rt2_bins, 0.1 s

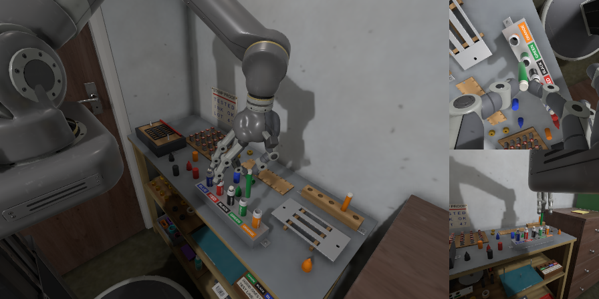R 445 -137 216, -3 2 -100, -84 53 4, 8, tips 0 -18 175, 30 95 176, 0 14 178, -30 95 176. Base. Camera 80 -430 584, 57 61 -55, 74 -67 2

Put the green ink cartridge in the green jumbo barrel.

0 126 129 128 128 128 128 255 128 128 128 128 128 128 128 128 128 128 128 128 128 128 128
